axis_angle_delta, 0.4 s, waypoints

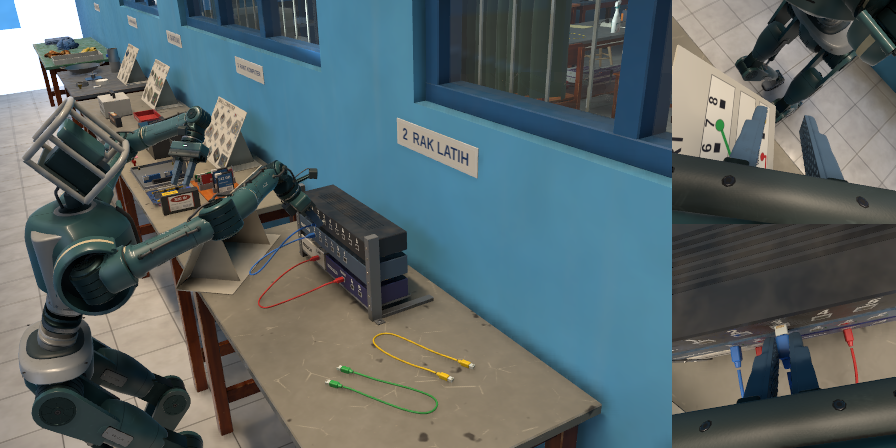R 658 -4 990, 56 6 -83, 10 -100 -1, 12. L 320 247 1100, -46 -45 -76, -70 71 1, 34. Base. Camera 131 -1623 1742, 31 86 -41, 93 -37 -7

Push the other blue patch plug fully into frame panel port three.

right position: 0.3 0.0 0.1; rotation: -0.08 -1.00 0.00 0.5; gripper: 0.3
left position: 0.0 0.0 0.0
